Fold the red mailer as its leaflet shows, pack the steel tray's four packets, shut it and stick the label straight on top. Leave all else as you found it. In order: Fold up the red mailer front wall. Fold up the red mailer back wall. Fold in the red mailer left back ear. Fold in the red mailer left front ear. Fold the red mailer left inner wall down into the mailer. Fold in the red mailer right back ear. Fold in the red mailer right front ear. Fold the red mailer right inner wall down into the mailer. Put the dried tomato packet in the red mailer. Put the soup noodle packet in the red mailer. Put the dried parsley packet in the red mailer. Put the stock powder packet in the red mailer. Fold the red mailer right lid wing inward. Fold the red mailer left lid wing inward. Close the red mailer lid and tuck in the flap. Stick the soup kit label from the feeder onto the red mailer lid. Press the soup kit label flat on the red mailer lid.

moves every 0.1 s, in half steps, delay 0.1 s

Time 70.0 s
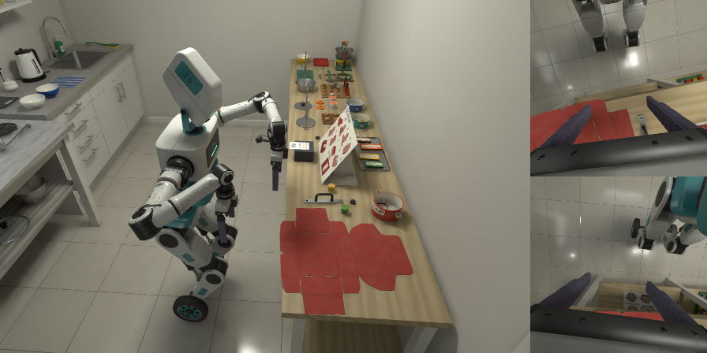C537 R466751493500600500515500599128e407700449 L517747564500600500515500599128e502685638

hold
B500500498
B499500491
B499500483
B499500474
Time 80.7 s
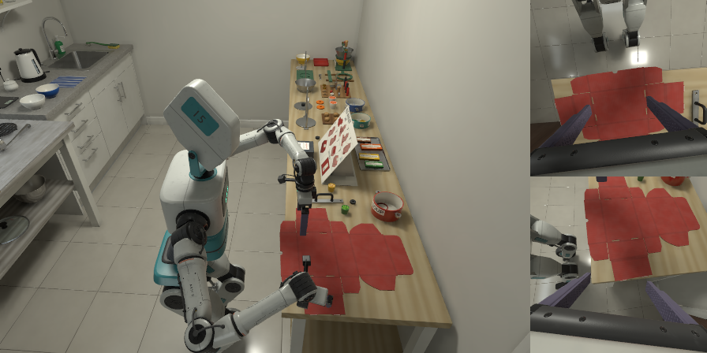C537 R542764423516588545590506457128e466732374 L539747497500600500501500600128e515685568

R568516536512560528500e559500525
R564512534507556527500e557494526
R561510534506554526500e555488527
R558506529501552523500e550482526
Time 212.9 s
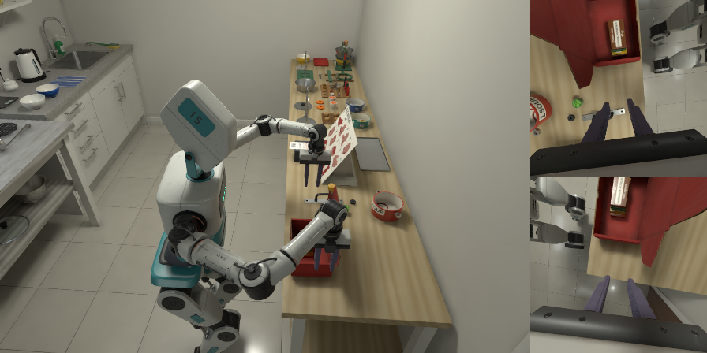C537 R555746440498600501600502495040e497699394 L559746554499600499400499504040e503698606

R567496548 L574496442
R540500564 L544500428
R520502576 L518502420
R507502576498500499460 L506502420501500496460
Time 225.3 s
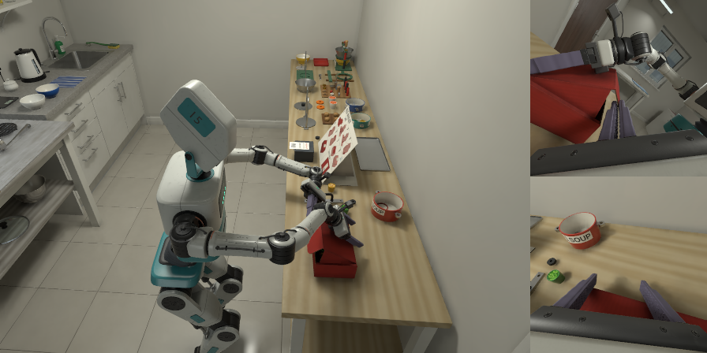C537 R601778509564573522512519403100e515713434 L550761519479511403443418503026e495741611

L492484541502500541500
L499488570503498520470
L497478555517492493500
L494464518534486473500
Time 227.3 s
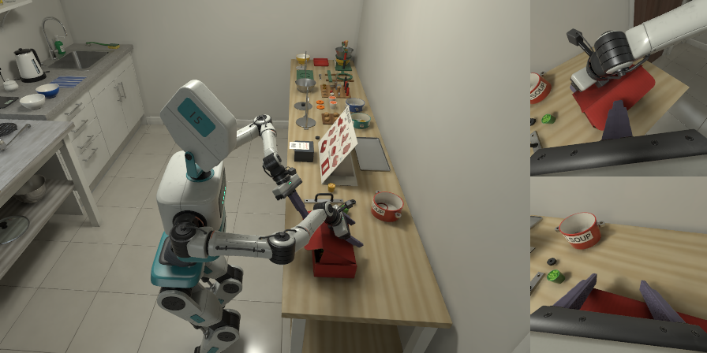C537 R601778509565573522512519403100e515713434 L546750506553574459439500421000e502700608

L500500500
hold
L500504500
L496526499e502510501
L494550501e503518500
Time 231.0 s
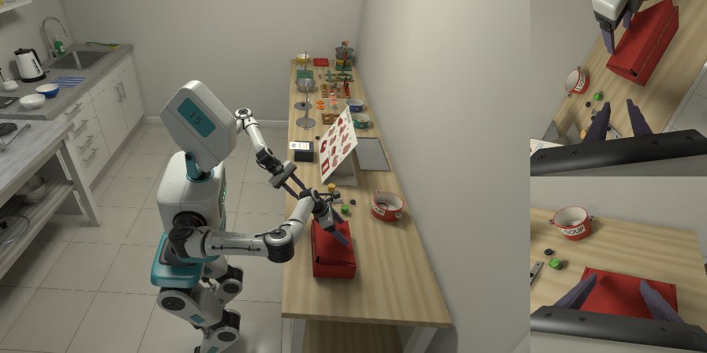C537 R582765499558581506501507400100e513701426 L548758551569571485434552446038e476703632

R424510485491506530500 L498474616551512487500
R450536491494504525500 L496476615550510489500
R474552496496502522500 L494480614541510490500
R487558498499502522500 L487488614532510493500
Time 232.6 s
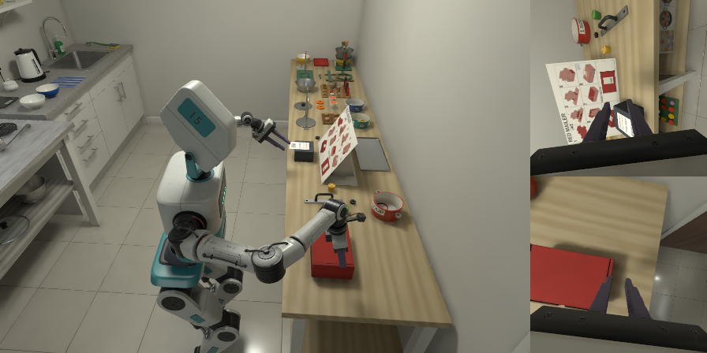C537 R575760453521598499495500400029e504698405 L532755656579562498438579501038e410729634

R500500500 L475512613502508501500
L481514605503508500500
L495526583503506500500
L511542557
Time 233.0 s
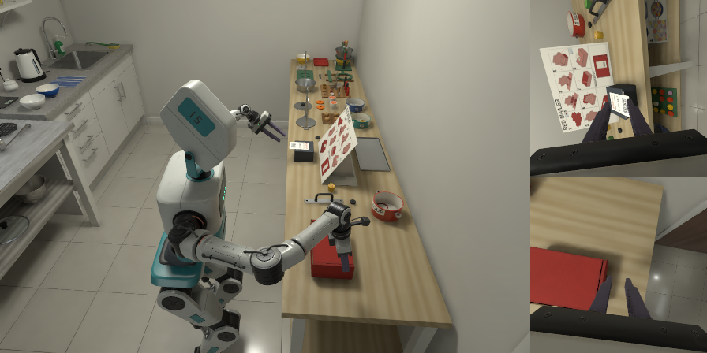C537 R575760453521598499495500400029e504698405 L528757676579561493439579505038e417729636

L529558528502500501500
L537566510e534502507
L526544501
hold
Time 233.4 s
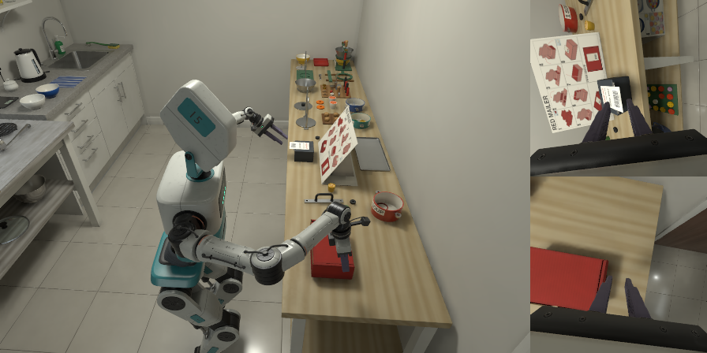C537 R575760453521598499495500400029e504698405 L534769684578562491439579506038e425727639

L500500500
hold
hold
L523518499
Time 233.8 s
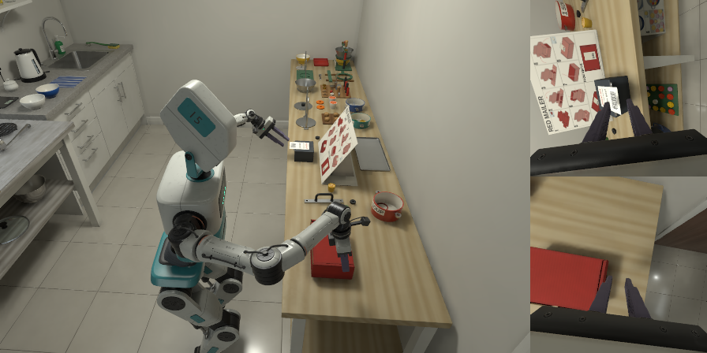C537 R575760453521598499495500400029e504698405 L535770684578562492439579506038e426727639

L545534496500498500500
L555526495
L547508497500498500462
L523484499
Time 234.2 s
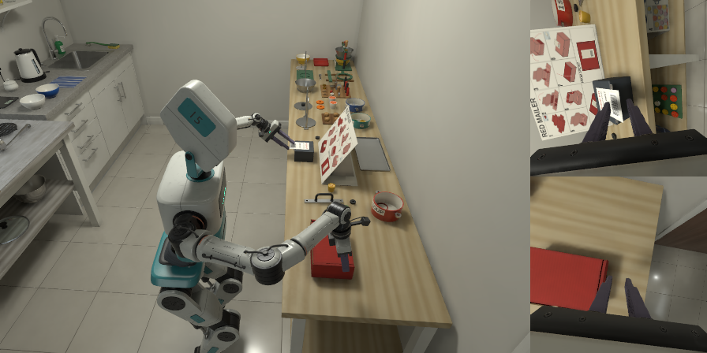C537 R575760453521598499495500400029e504698405 L545775683578562493439579506038e435723641

L499470502
L492478501
hold
hold
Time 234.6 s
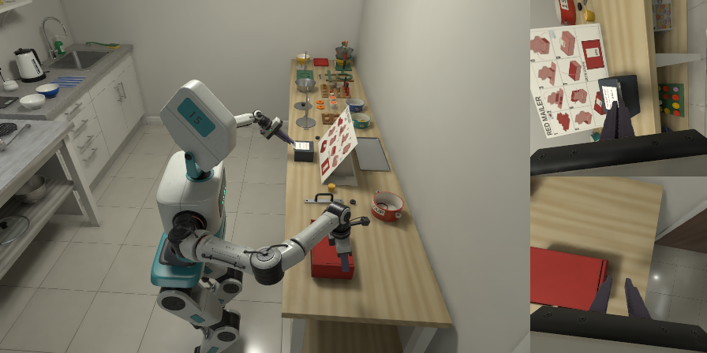C537 R575760453521598499495500400029e504698405 L545771683578562493439579505000e434723641

L500494500
L497468500
L494440501
L484430501
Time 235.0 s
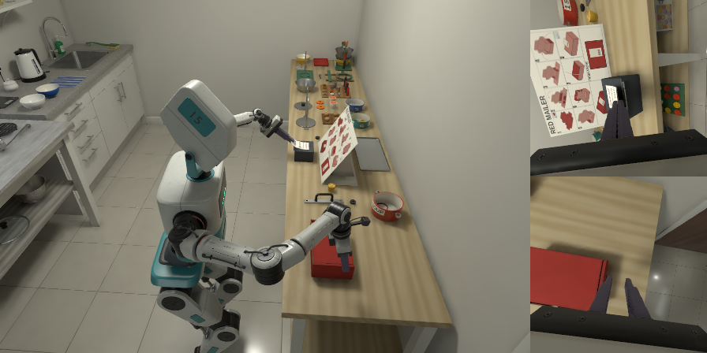C537 R576760453521598499495500400029e504698405 L545766683578562493439579505000e433723641

L477430501
L473432503
L476434502
L484460501
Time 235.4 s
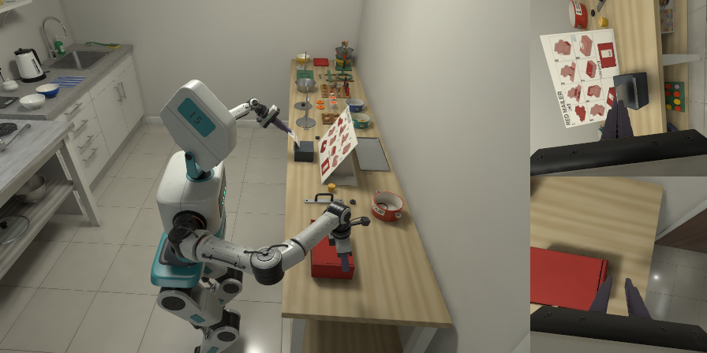C537 R575760453521598499495500400029e504698405 L540751684578562493439579505000e431722640

hold
hold
hold
hold
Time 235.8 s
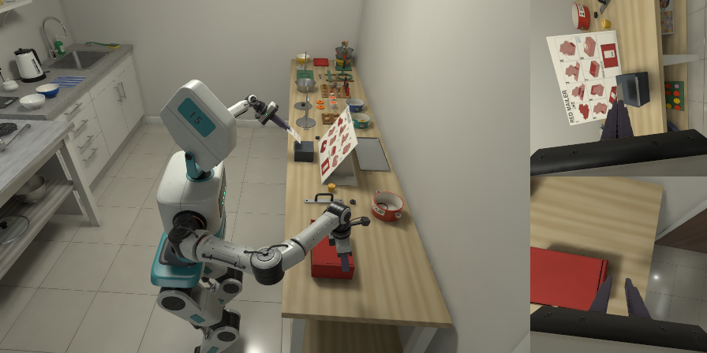C537 R575760453521598499495500400029e504698405 L538748684578562493439579505000e430722640

L514500446e484520496
L528500392e467528491
L531496372e467520491
L529498373e473508493
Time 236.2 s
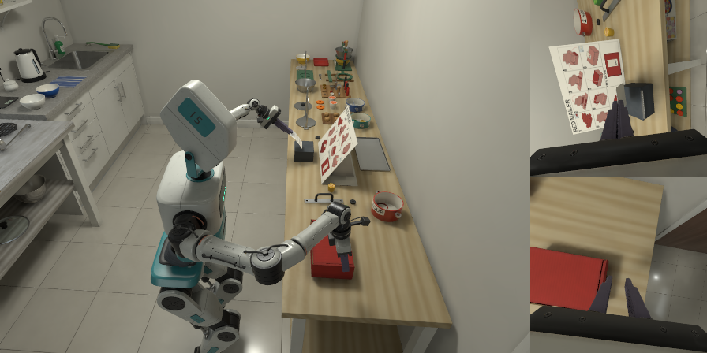C537 R575760453521598499495500400029e504698405 L542748669578562493438579505000e426725639

L529500373e485500497
L531500372e497494500
L531500372e509488504
L531500372e520486507
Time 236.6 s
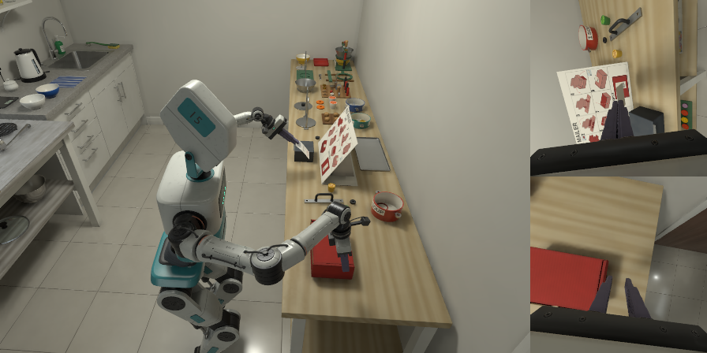C537 R575760453521598499495500400029e504698405 L548747641578562494439579506000e423726639

L529500373
L531498375
L531502375
L531500375
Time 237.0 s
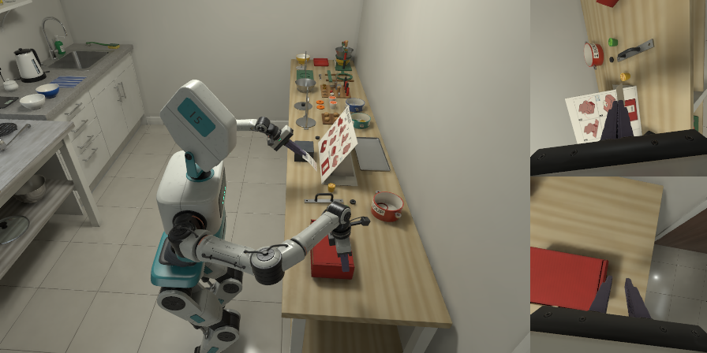C537 R575760453521598499495500400029e504698405 L555747613578562494439579506000e430720641

L529500373
L529500373
L530500376
L530500376e619440468
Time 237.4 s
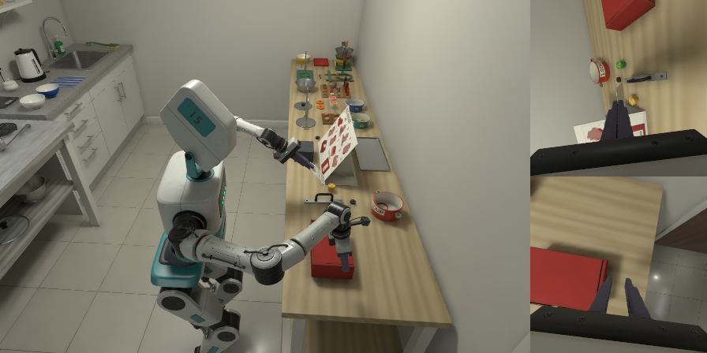C537 R575760453521598499495500400029e504698405 L562747582578562493439579506000e456708640

L529498373e623438453
L531498375e624448437
L529500373e619458423
L529500373e611464410
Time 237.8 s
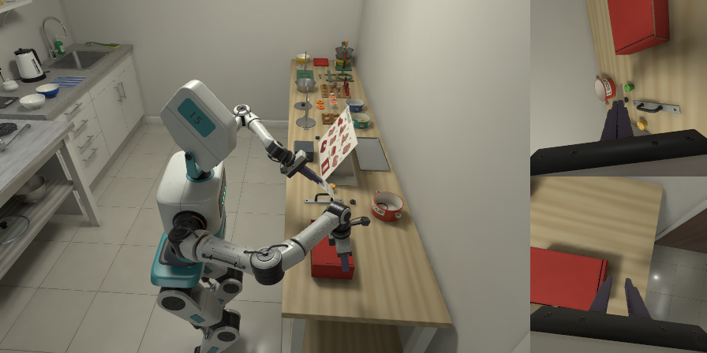C537 R575760453521598499495500400029e504698405 L569747554578562493439579505000e483696626

L529500373e601472400
L527498374e589480397
L519500374e577486390
L508502373e565490386
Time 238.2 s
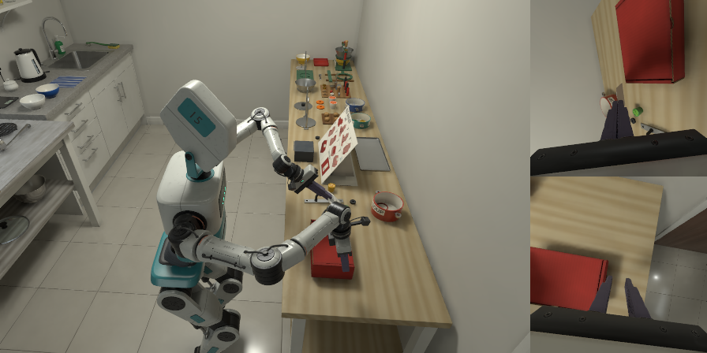C537 R575760453521598499495500400029e504698405 L574747527578562494438579505000e503690602

L493502372e553494385
L483504377e541498384
L477512388e530504393
L480518404
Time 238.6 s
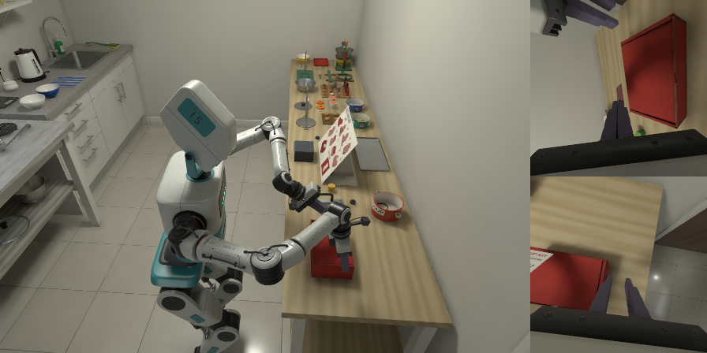C537 R575760453521598499495500400029e504698405 L571749500578562494438579505000e512690577

L486532433
L490542463
L484544488
R501502508 L474538499
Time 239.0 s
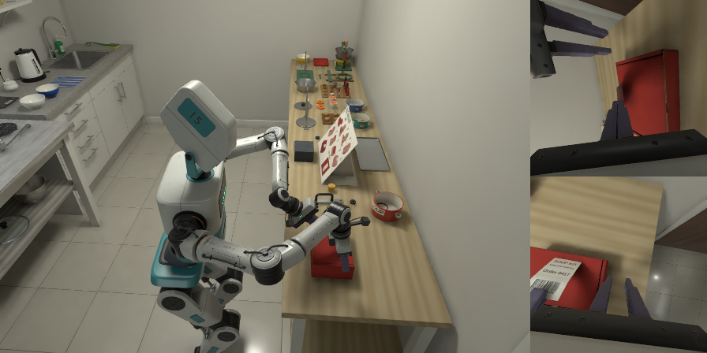C537 R575760453521598499495500400029e504698405 L568756490578562493439579505000e515693567

R513508551500502500500 L472538502
R525514595500504500500 L476542502
R531518618 L485546504
R529518617500502500500 L490544503
